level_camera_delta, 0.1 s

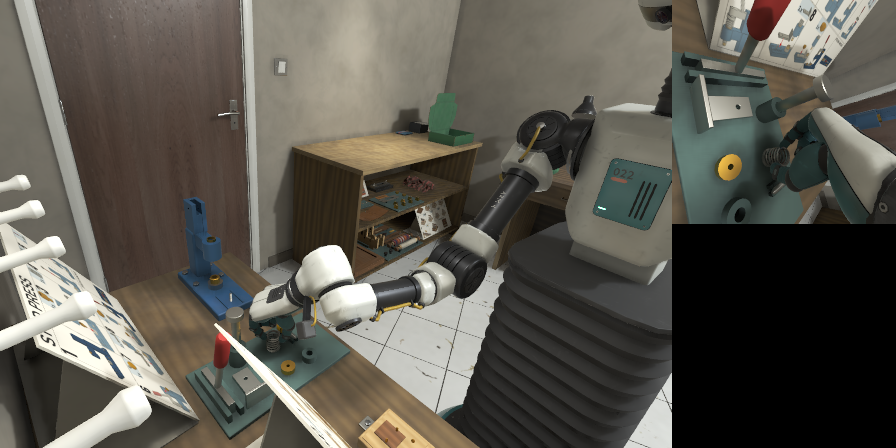R -93 515 549, 3 97 26, -100 0 10, 11, tips 15 29 124, 15 66 125, 7 43 68, -10 40 61, -21 40 55. Base. Camera 559, 3 42 90, 100 -7 0

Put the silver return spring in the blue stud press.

R498480502500499500489t501511497i502489497m500500498r500500498l500500499 B500500500
